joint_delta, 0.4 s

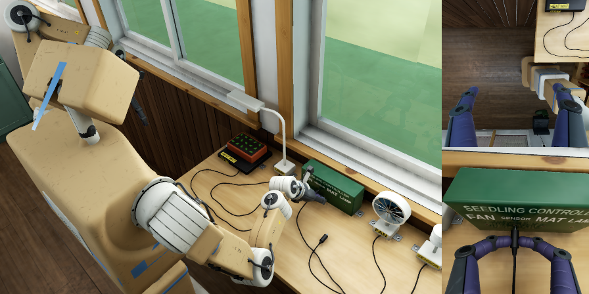R joints 21 12 -27 83 2 -59 119, 559 -236 36, 68 -3 -73, -4 -100 1, 8, tips 0 -14 129, 0 11 130. L joints -16 141 24 134 -52 32 -106, 278 343 295, 0 0 -100, 0 -100 0, 126, tips 0 75 146, 0 -74 147. Torso joints 651. Base. Camera -181 -715 1058, 46 59 -66, 71 -69 -13

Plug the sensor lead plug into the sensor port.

R506497504490496504499492t500511493i500482488 L499500500499500500499500 B500500500
